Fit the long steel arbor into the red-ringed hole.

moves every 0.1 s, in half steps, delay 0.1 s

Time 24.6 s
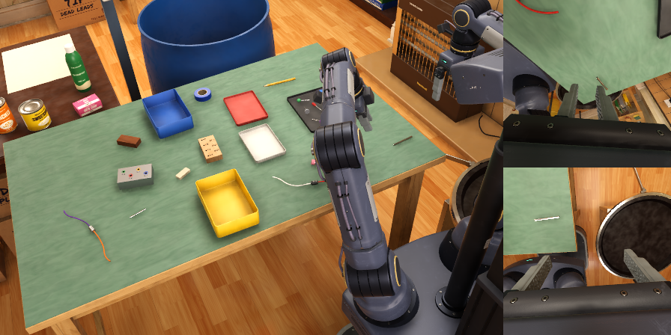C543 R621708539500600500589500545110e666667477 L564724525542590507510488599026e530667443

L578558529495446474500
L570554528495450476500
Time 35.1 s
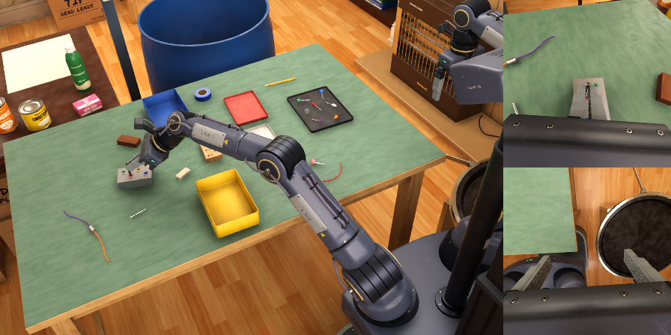C543 R621708539500600500589500545110e666667477 L391734509421561500499500600005e500692463

hold
L500498498500500500500
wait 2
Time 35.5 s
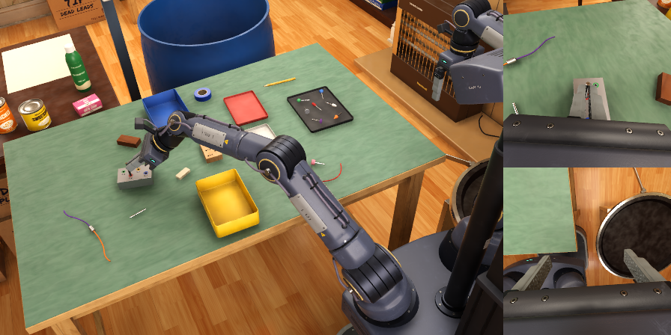C543 R621708539500600500589500545110e666667477 L391734509421561500499500600005e500692463

hold
L500498498500500500512
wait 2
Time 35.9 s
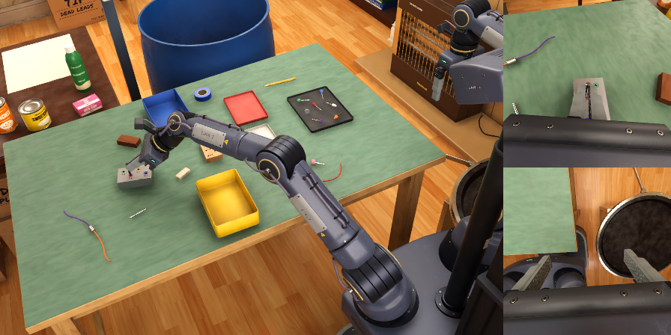C543 R621708539500600500589500545110e666667477 L391734509421561500499500600005e500692463

hold
L502496498500500500533
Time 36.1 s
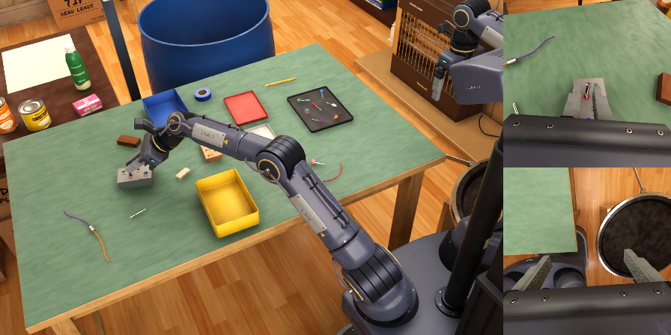C543 R621708539500600500589500545110e666667477 L391734509421561500499500600017e500692463

L506488499
L515474499500500498500
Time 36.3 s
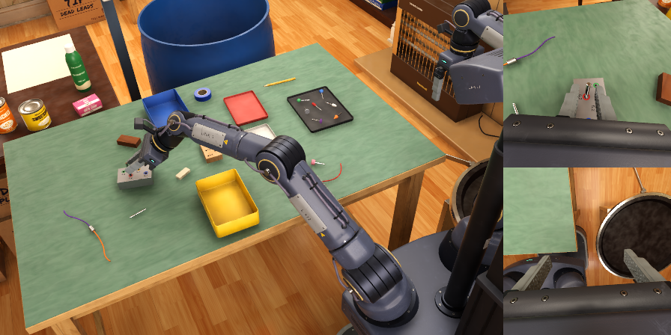C543 R621708539500600500589500545110e666667477 L391734509421561499499500600031e500692463

L523452499
L533434499
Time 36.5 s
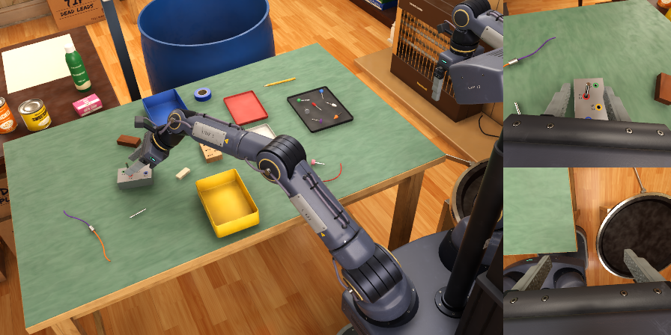C543 R621708539500600500589500545110e666667477 L392732509421562499499500600050e501691462

L541432499
L543440499
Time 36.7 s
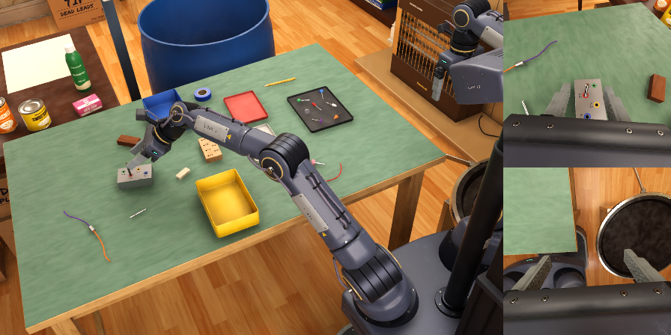C543 R621708539500600500589500545110e666667477 L395725509421562500499500600050e503688461

L539450498
L533462499
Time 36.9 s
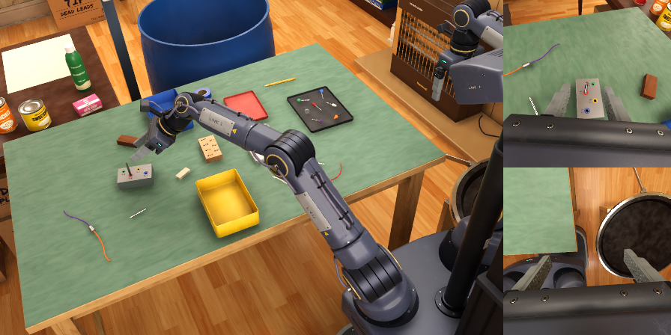C543 R621708539500600500589500545110e666667477 L400719509421562500499500600050e506685459

L523474499
L515486499
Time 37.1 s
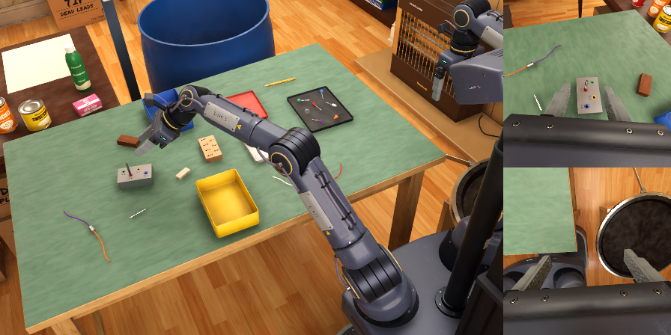C543 R621708539500600500589500545110e666667477 L403715509421562500499500600050e508683458

hold
hold
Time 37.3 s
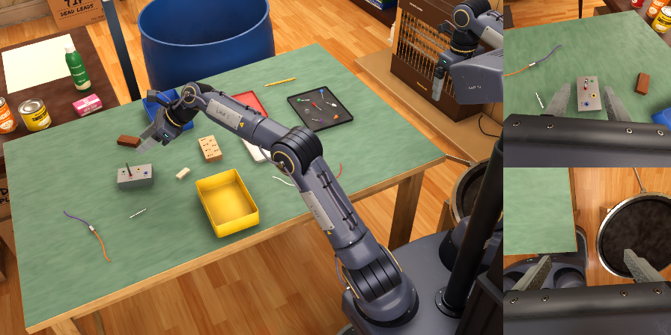C543 R621708539500600500589500545110e666667477 L405713509421562499499500600050e509682457

hold
hold
